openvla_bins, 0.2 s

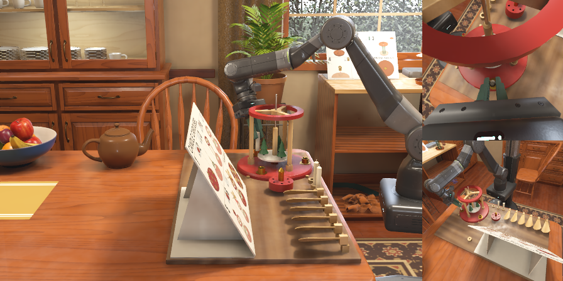R 160 -19 1812, 26 95 -17, -87 15 -47, 13. Base. Camera 1382, -1 -96 -29

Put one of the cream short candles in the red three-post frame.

128 128 128 128 128 128 55 128 128 128
